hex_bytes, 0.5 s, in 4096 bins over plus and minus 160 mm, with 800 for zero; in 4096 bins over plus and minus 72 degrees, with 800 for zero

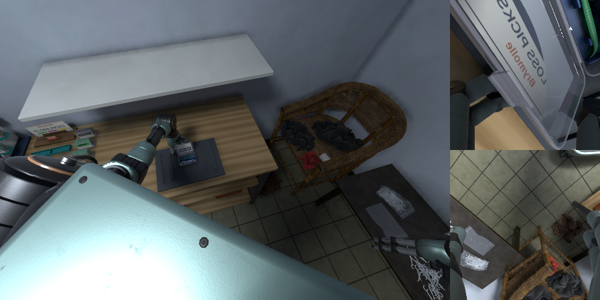R 554 625 7, 0 100 0, -91 0 41, 126, tips 0 -75 146, 12 74 147, -12 74 147. L -258 808 506, 0 100 1, -28 1 -96, 0, tips 0 9 130, 12 -7 131, -12 -7 132. Base. Head 24 58. Camera 819, 0 85 53, 100 0 0

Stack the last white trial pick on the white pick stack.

8008008008008008000008008008008008008008008008007997FF789800800800FFF8007D77F28008257F28008257F3800800800800800
